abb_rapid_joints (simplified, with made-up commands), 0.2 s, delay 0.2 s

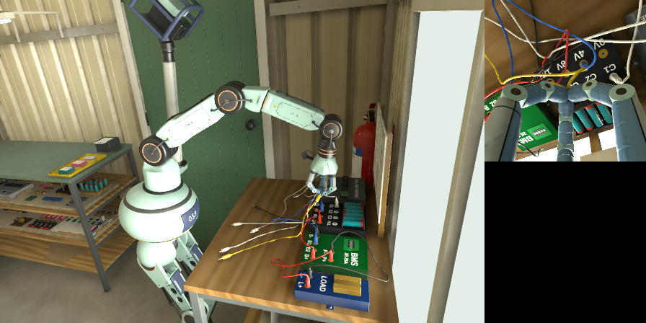R joints -3 48 61 0 74 -26, 600 30 129, -15 0 -99, 86 49 -13, 0, tips 0 -4 133, 7 7 134, -6 4 134. Torso joints 299. Base. Camera 714 -1019 711, -33 86 -39, 94 32 -9
MoveAbsJ [-2.8,47.8,60.5,-0.1,74.0,-26.4], v10, fine, tool0;
g_MoveTo 0.0;
Set_thumb [0.0,-3.9,133.3];
Set_index [7.3,7.1,133.6];
Set_middle [-5.7,4.5,134.1];
Set_torso [298.9];
Set_base [0.0,0.0,0.0];

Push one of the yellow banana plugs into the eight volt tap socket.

MoveAbsJ [-3.4,46.4,63.2,-0.4,72.6,-27.7], v60, fine, tool0;
Set_thumb [0.0,5.2,127.3];
Set_index [-1.9,-0.9,124.5];
Set_middle [6.1,-3.8,124.0];
Set_base [0.2,0.0,0.0];
